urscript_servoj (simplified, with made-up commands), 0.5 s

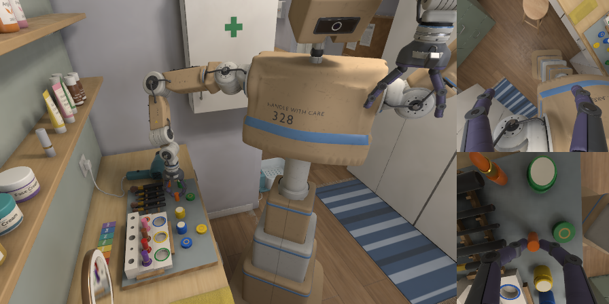R joints 44 84 -104 107 -32 -19 -11, 149 -495 845, 0 0 -100, -41 91 0, 15, tips 0 -16 145, 0 16 146. L joints -2 147 71 125 -75 77 -91, 169 226 1387, 0 0 -100, 0 -100 0, 126, tips 0 75 146, 0 -74 147. Torso joints 651. Base. Camera 844 52 1620, -78 -32 -54, -38 93 -1
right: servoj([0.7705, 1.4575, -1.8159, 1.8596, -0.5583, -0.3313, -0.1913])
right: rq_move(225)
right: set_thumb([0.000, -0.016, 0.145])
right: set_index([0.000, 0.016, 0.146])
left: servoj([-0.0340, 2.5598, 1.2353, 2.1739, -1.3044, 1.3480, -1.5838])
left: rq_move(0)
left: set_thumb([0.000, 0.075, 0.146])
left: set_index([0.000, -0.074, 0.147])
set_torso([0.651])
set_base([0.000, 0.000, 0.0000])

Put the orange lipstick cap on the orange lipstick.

right: servoj([0.8315, 1.6667, -1.7370, 2.0193, -0.6975, -0.2884, -0.2101])
right: rq_move(255)
right: set_thumb([0.000, -0.005, 0.142])
right: set_index([0.000, 0.001, 0.140])
left: servoj([-0.0334, 2.5591, 1.2361, 2.1747, -1.3042, 1.3486, -1.5828])
set_base([0.000, 0.000, 0.0002])
